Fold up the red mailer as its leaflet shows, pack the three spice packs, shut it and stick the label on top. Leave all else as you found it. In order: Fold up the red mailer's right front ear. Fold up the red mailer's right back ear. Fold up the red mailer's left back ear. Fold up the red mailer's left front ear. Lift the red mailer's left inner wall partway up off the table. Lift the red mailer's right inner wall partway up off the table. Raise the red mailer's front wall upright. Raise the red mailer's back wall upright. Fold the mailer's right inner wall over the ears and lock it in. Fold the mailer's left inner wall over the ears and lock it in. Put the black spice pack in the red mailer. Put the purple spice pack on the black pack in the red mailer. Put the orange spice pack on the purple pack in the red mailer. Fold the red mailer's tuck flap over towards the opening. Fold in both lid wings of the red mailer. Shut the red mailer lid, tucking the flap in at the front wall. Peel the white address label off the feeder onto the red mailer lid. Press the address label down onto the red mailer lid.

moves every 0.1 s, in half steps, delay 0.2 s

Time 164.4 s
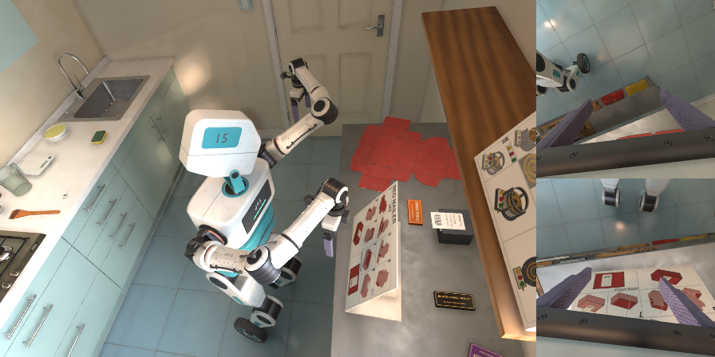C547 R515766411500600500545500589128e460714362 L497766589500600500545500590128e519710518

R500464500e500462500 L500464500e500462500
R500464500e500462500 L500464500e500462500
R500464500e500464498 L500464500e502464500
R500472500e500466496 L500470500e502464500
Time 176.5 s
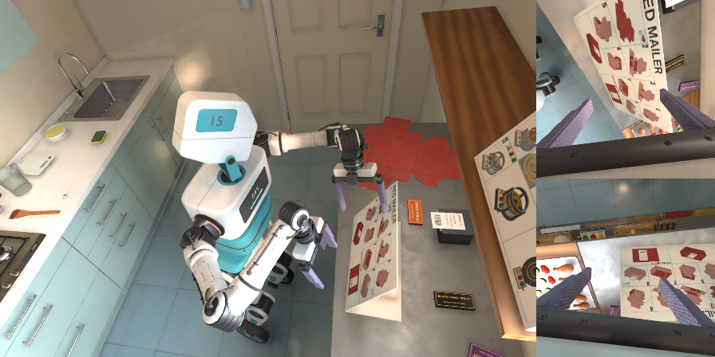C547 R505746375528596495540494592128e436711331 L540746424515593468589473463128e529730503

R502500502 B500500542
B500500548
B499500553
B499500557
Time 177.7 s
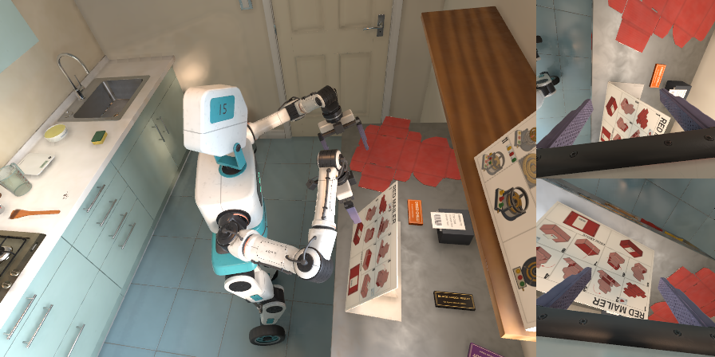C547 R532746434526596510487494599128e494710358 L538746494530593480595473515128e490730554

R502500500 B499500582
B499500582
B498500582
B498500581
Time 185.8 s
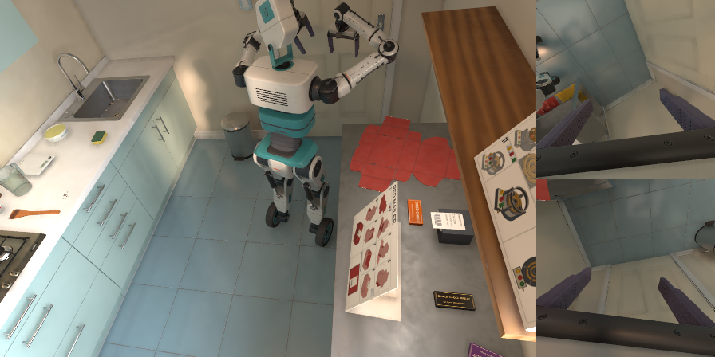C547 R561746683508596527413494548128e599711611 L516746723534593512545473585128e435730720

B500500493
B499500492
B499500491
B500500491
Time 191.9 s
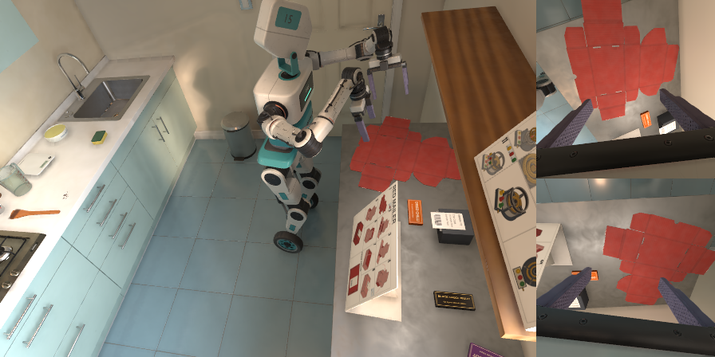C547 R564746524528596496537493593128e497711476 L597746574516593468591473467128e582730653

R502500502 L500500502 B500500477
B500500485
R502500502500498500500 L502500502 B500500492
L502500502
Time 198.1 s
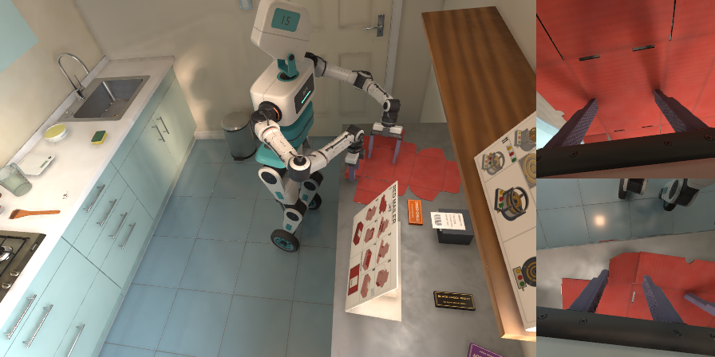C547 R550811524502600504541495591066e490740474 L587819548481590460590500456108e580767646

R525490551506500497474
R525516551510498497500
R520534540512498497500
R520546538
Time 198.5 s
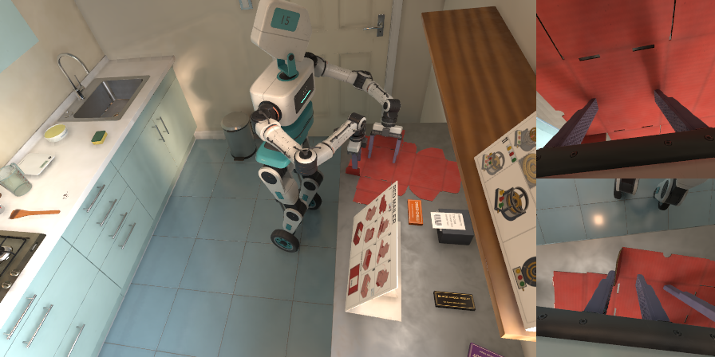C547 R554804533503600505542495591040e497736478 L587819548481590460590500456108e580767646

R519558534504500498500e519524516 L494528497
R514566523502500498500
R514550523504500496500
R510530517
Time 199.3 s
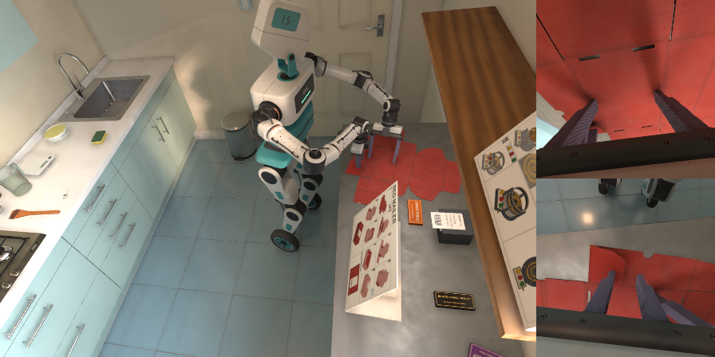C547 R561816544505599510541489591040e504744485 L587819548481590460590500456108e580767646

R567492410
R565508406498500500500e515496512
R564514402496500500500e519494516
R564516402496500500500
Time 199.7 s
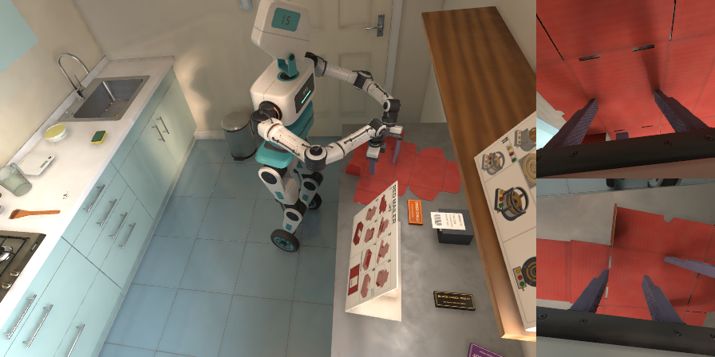C547 R575811527504600509541490591064e506741486 L587819548481590460590500456108e580767646

R563520406496500500500
R554528417
R543534434498500500500
R524536464
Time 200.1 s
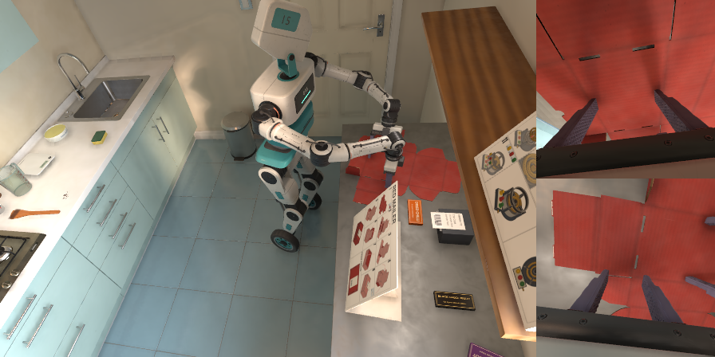C547 R589814506503600507541492591064e512741492 L587819548481590460590500456108e580767646

R511532491
R509520507
R511508515
R510498517
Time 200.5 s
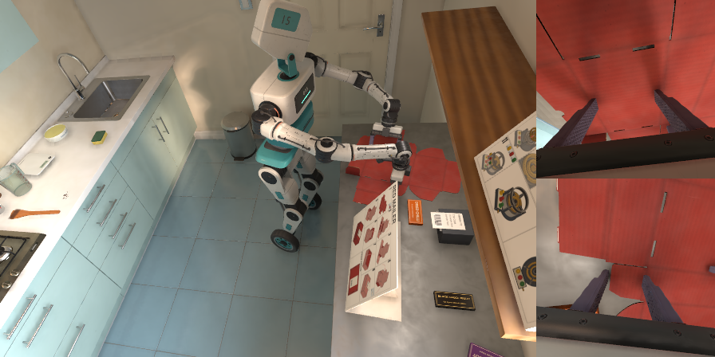C547 R593820500503600507541493591064e517744499 L587819548481590460590500456108e580767646

R507488511
R507478513
R509474515
R510472519
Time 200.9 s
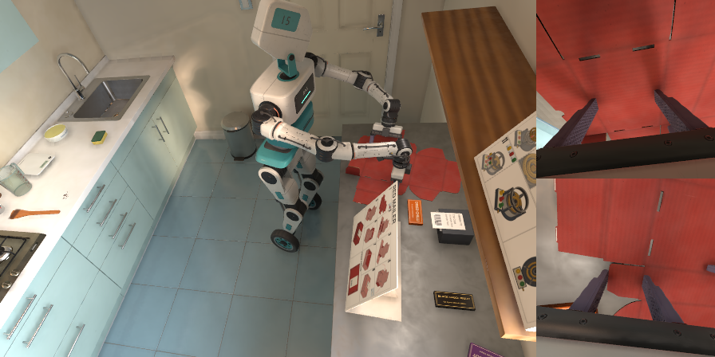C547 R594818501503600505542494591065e518744500 L587819548481590461590500456108e580767646

R514468525502500498491
R519466536
R522468542504498498477
R523478549
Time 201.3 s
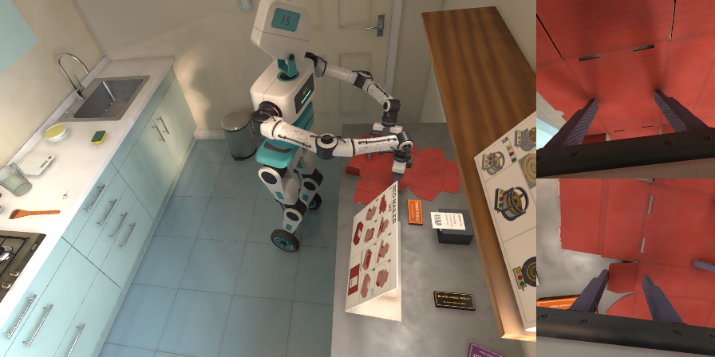C547 R595811504503600504542495591065e518740500 L587819548481590460590500456108e580767646

R527494557506498499484e517488530
R525518551508498499500e513500527
R520534540510500497500e508518517
R519546536
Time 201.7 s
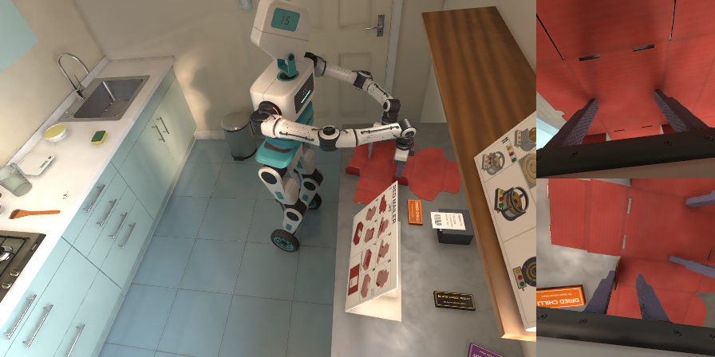C547 R599804513503600505541494591040e522736506 L587819548481590460590500456108e580767646

R519556536504500498500
R514566525502500500500
R514554521504500498500
R510532517
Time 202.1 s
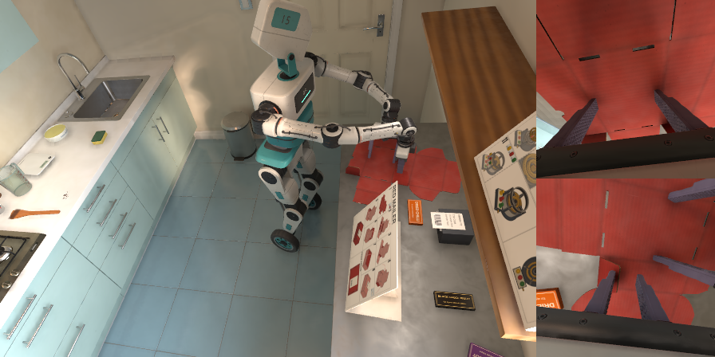C547 R603811522504599509541490591040e525738513 L587819548481590460590500456108e580768646

R505518509502498498510
R490488497502492498500
R473458489504486496524
R456456496507474493500 L494518497
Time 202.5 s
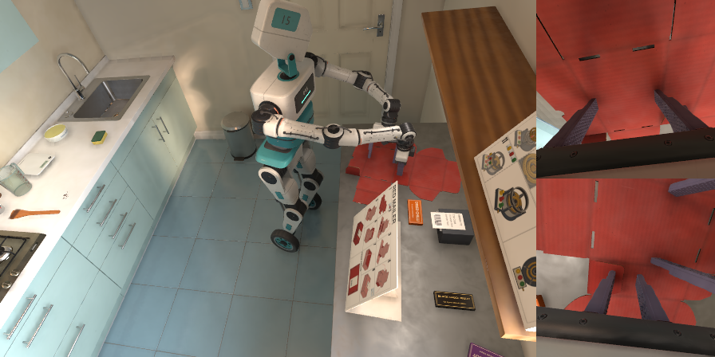C547 R604816525505599511539488591040e526742517 L587819548481590460590500456108e580767646

R443478508509458489500e441498406 L494502497
R434490520509450487500e436504415 L492486497
R437494526510442483540e440508432 L504472502504490502460
R459506532508426475540 L534466523517456510460
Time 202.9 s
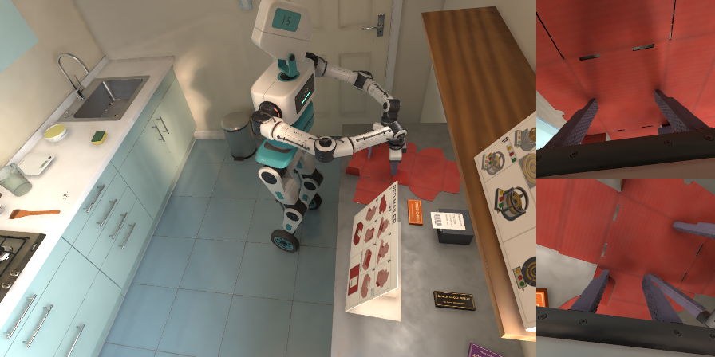C547 R593809525509598517515482597064e516741497 L586819548481590461590500456108e580767646

R480520536507412469523 L560472542531426515460
R488526537505408464500 L572482547533414515500e515464495
R493528535504408462500 L572490545531412515473
R497534536498408462500 L574496541529412513500
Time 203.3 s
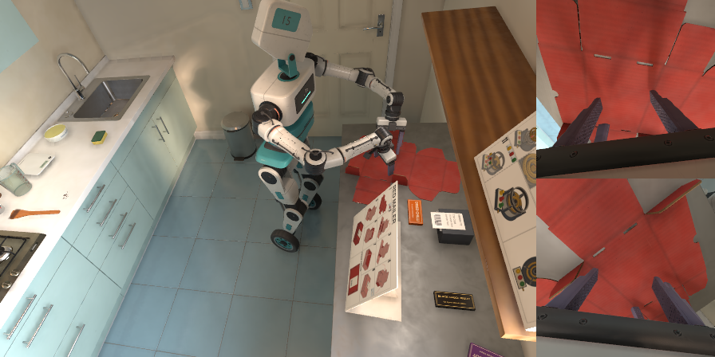C547 R585811532516594530454480587104e505745486 L595812554487594469599512495081e582763646

R501536534495422465500 L579504538527412509500
R502532520496456480500 L581512538527410507500
R502524504e500504502 L573518535523416506500
R500520498 L560526526518434504500
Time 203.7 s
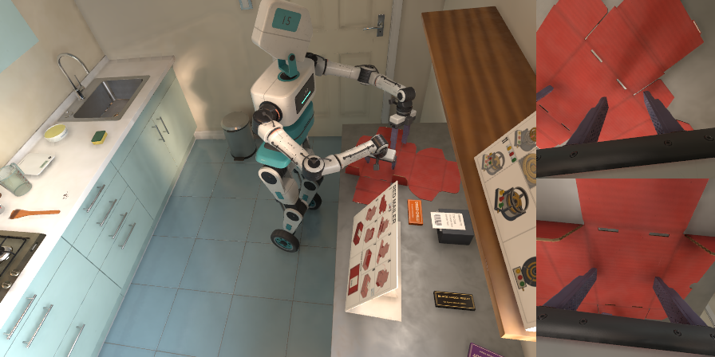C547 R584818540518590540410499543108e502753485 L612812563495599484577514562065e584757642

R500520498 L543530516510454499500
L522520506504478498500
L508508501
hold
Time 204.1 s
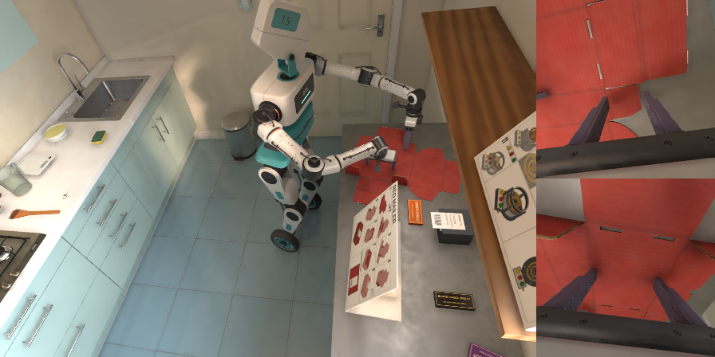C547 R584819540518589541409500541108e502753486 L623817569497600494542507591065e583755635

hold
L502504500500500500500
hold
R500522498 L500512498
R500526498 L498524496
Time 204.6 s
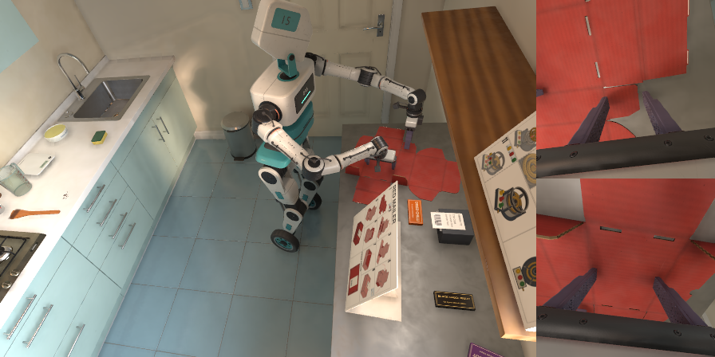C547 R584819540518590541409500541108e502754486 L624817569497600493541507591065e583755635

R500528498 L495524489
L494512481
L494500481
L495492485
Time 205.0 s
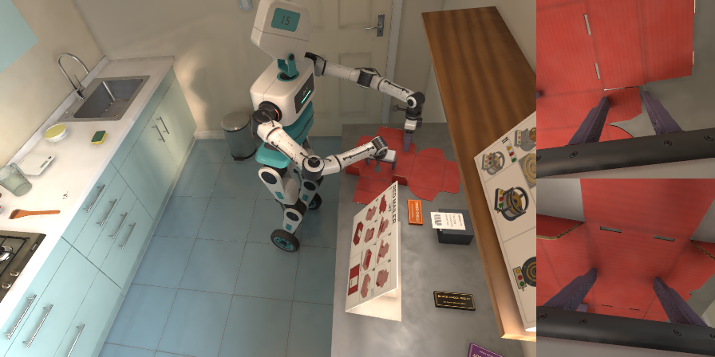C547 R584819540518589541409500541108e502754486 L623820568497600494541506591065e583757634

L495480487
L495474485
L494470481
L490466475498502502491
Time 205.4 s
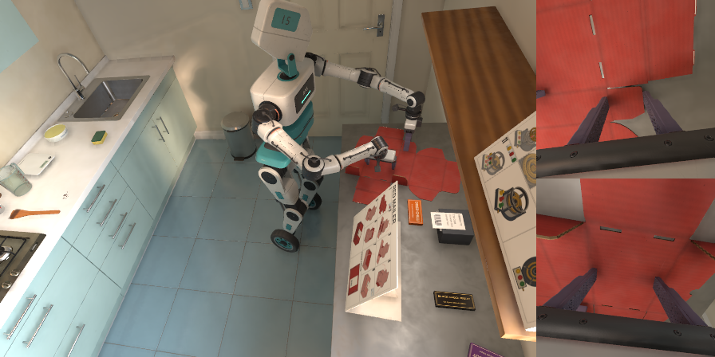C547 R584819540518590541409500541108e502754486 L623817567498600495541506591066e583756633

L487464467
L484466460496500502476
L481474452
L477486448496502504475
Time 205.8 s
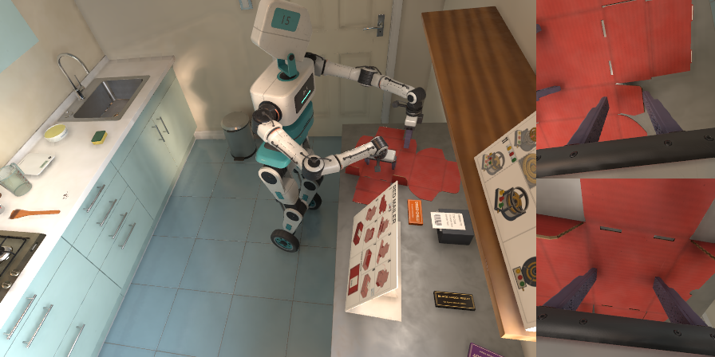C547 R584819540518590541409500541108e502754486 L621809563498600495541505591066e583752630

L475512445e489498471
L482530456493500505500e492506483
L484544462491500505500
L484554462
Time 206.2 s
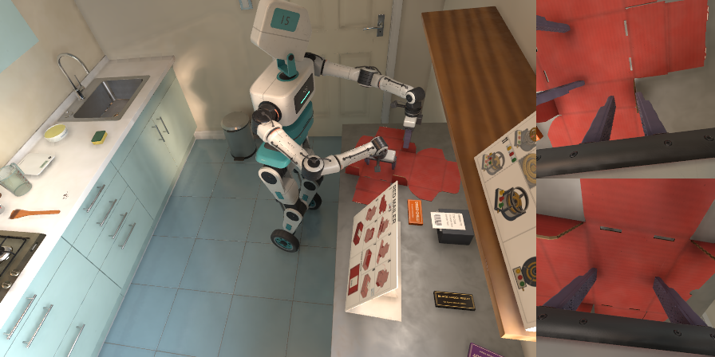C547 R584819540519589541409500541108e502754486 L616804553498600494542507591040e582748623

L489564471
L494566479500498504500
L494536477496500502500
L495524487496500500524
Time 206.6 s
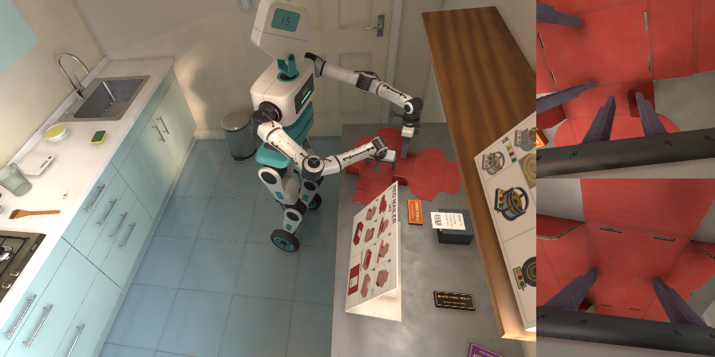C547 R584819540518589541409500541108e502754486 L613813546496599491541510590040e579751617

L483500510498500500500
L464470537502500500500
L448462559
L442480577502500500500
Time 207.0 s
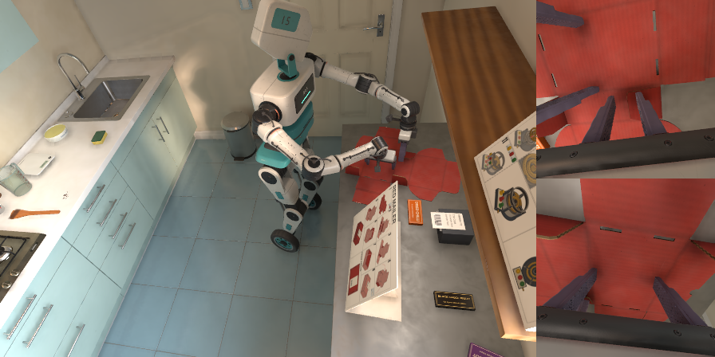C547 R584819540518589541409500541108e502754486 L609815546496599490541511590046e578754618

L439500590504500500500e514526600
L438510596
L440516597504500502500
L440518597506500503500
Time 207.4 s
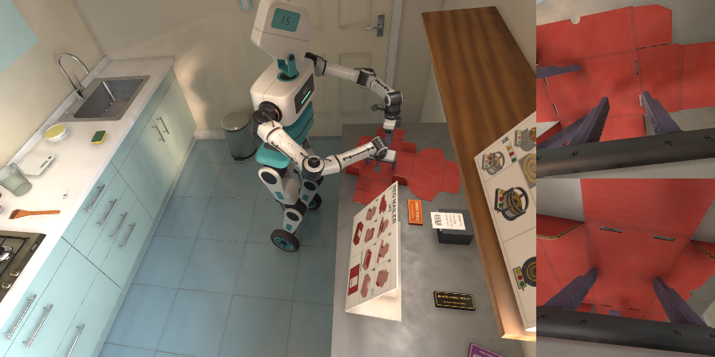C547 R584819540518589541409500541108e502754486 L595811563498600491541509591064e583760638

L445522591
L454530576
L468534555
L485534527
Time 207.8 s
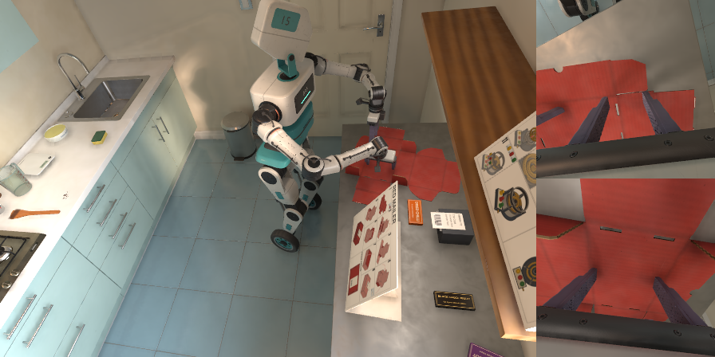C547 R584819540518589541409500541108e502754486 L582815584498600493541508591064e580765659

L496528502
L496514483
L496504480
L498494484
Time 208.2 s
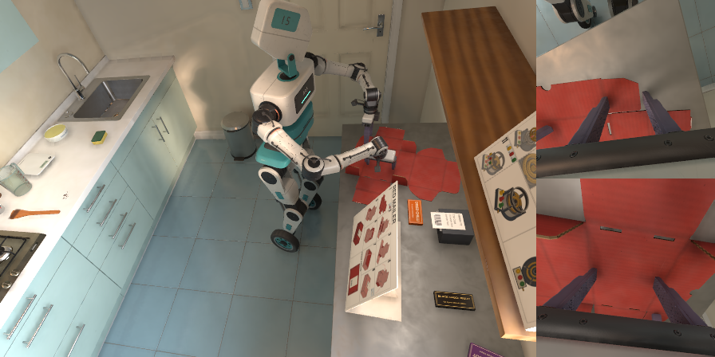C547 R584819540518589541409500541108e502754486 L578820589497600494541507591064e578767667

L499484486
L497476486
L496472482
L494468477e510484483
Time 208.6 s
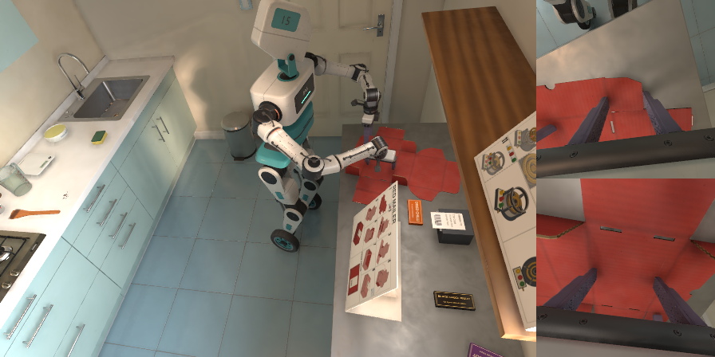C547 R584819540518590541409500541108e502754486 L578818588497600495541506591065e578767664

L491466471496502500491e516470479
L486464462e519462472
L482470454496500502477e516470463
L481482448e512480459
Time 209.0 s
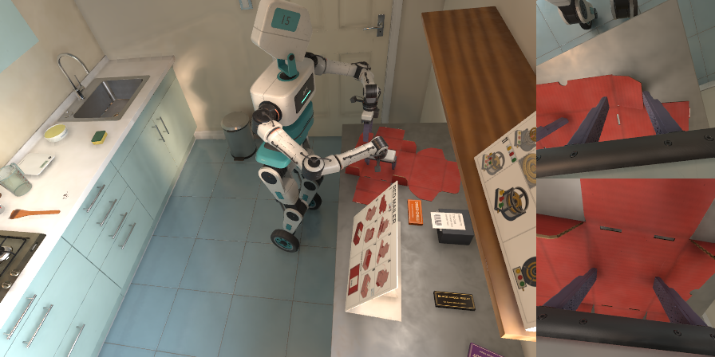C547 R584819540518590540409500541108e502754486 L576810585498600496541505591066e581763661

L478500442491502505492e506492462
L481522450491502505500e498508478
L486538458489502505500
L486550460
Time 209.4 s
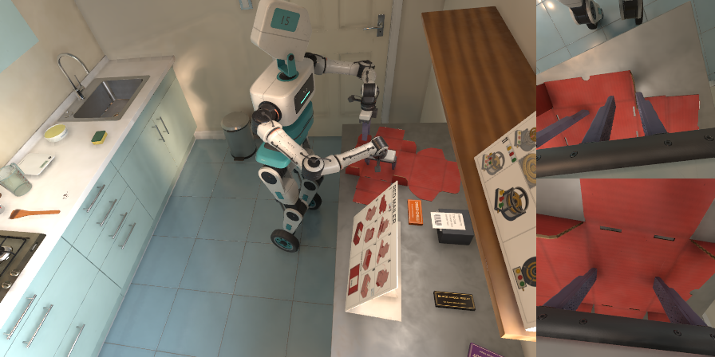C547 R585819540518589541409500541108e503754486 L572804575498600494541506591040e584756651

L489560465498500504500
L494568475500500502500
L492546475
L495528485496500500500
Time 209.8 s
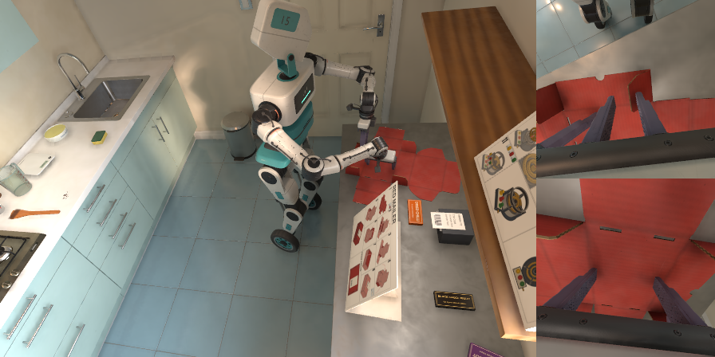C547 R585819540518589541409500541108e502754486 L568812566495600491541510591040e583760645

L517508492498500500524
L559472496500500500500
L594454509502500498500
L607470535504500498500
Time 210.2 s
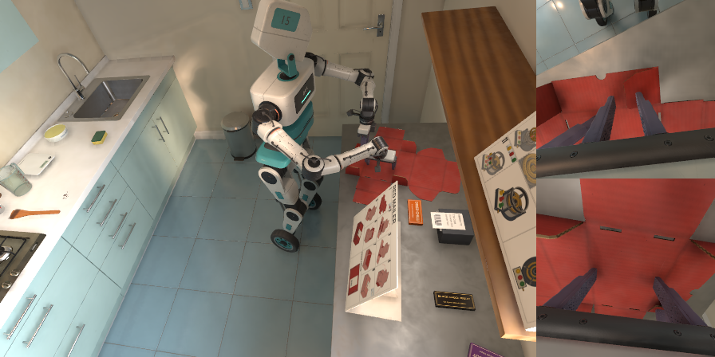C547 R585819540518590541409500541108e502754486 L570816564495599490542511590040e582763644

L607494559504500498500
L599508574504500498500
L588514583e501486568
L575520594e494490580
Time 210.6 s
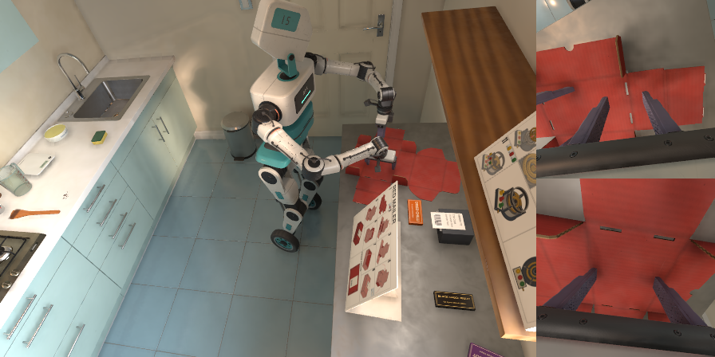C547 R585819540518590541409500541108e502754486 L593810574496600493542508591064e584757650

L563526597e488494577
L548534581
L533534557
L517520528
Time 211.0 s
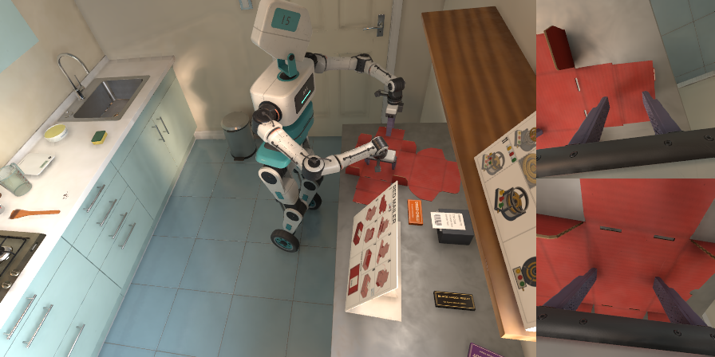C547 R585819540518590541409500541108e502754486 L608814594497600493542508591064e583754666

hold
L502502498
hold
hold
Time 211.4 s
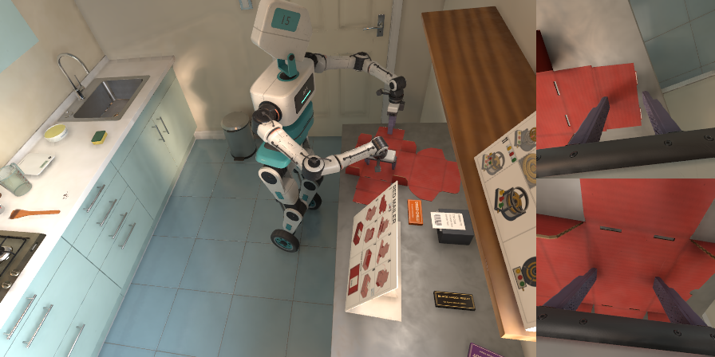C547 R585819540518590541409500541108e502754486 L611818600497600493542508591064e581755672

hold
L502506496
hold
hold
hold
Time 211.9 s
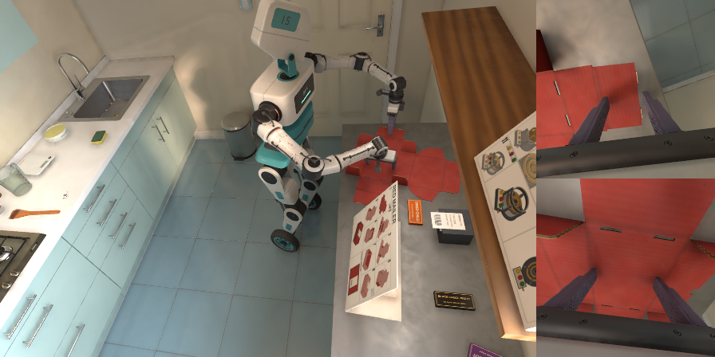C547 R585819540518590541409500541108e502754486 L611818599497600493542507591064e581755672

L500514498
L499524494
L495520485
L494508479
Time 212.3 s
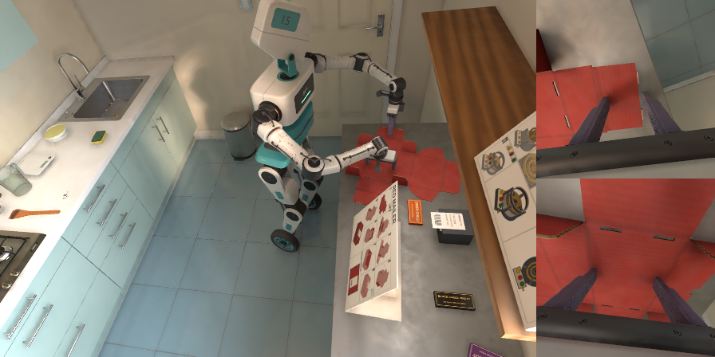C547 R585819540518590541409500541108e502754486 L610820599497600493542507591064e581756672

L492500479
L495490485498500502500
L494478483
L492472481
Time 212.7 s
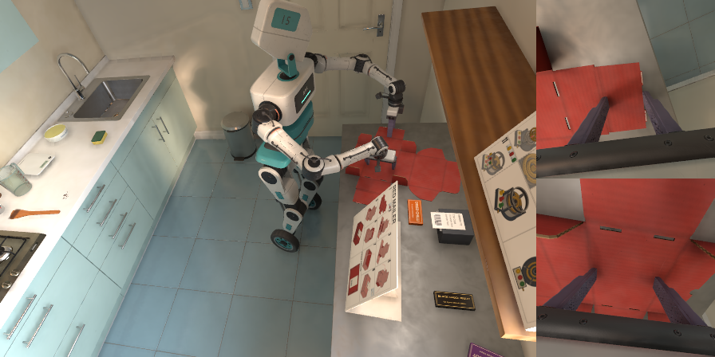C547 R585819540518590541409500541108e502754486 L610820598498600495541505591065e581756669

L490466475
L485462466494500503491
R500528502 L480456456487500507500
L475458443477502510478
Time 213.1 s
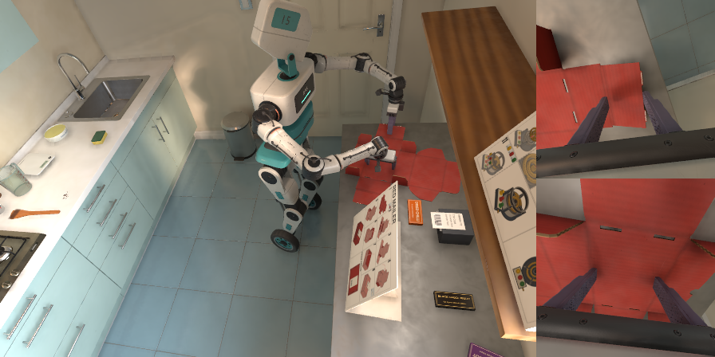C547 R584819539518590540409500541108e502753486 L609813596498600496541505591066e582754668

L469468431468502515500
L462490418462502518484
L469524429464502519500
L479546450472500515500
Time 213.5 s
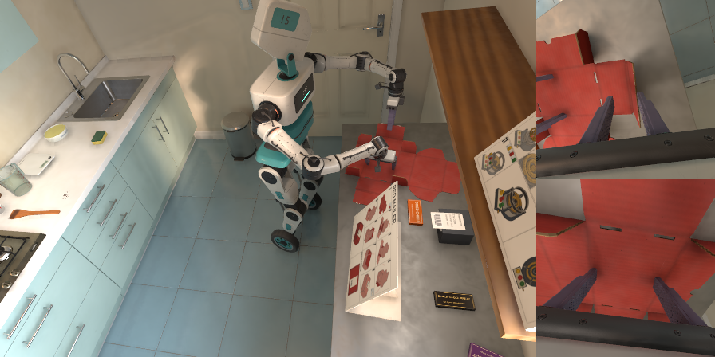C547 R584819539518590540409500541108e503753486 L604802585492598480540522589034e583752667

L500554498502500500500e496514502
L519540534527500487482e507488487
L527540551542500480500
L529550555544500480491
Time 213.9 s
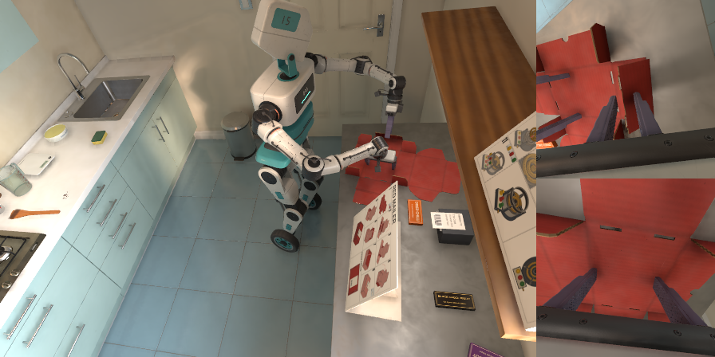C547 R584819539518590540409500541108e502754486 L601809579488595473540530587022e582758667

L524552547531498489491
L510542519512500497494
L504514498500500498494
hold
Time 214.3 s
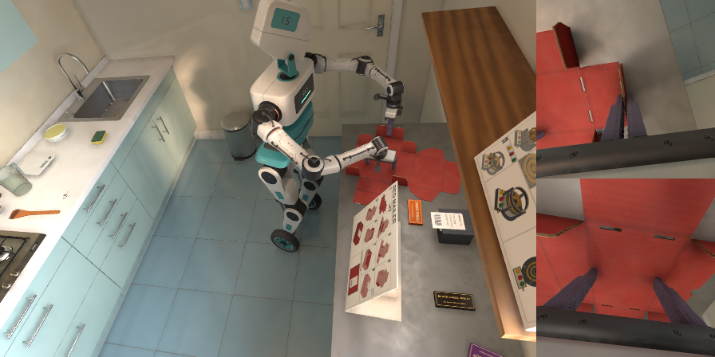C547 R584819539518590540409500541108e502754486 L605815588498600497541503591003e584755661

hold
L500502496
L501482494
L497458488
L489434471
